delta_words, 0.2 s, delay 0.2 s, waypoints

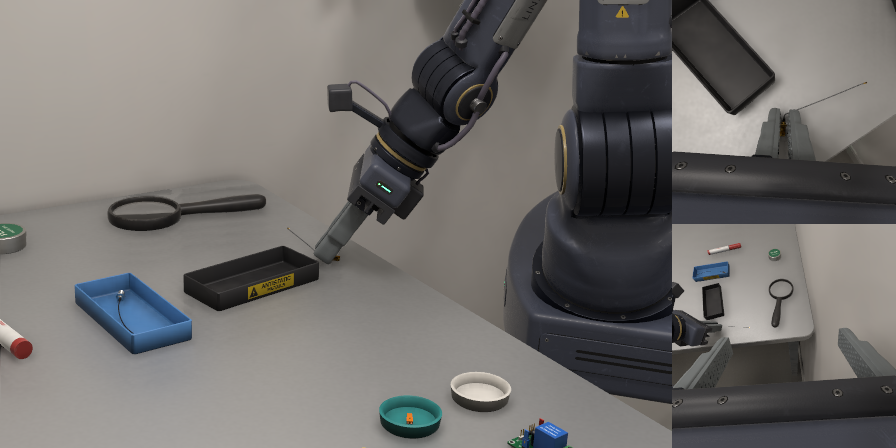R 57 177 1397, -67 63 -39, -50 0 86, 110. L 6 441 1116, -55 84 4, 7 0 100, 8. Camera 457, 1 35 94, 100 -3 0

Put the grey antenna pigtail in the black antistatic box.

R right 1 away 1 L left 15 up 52 near 15 cw 8 close 8
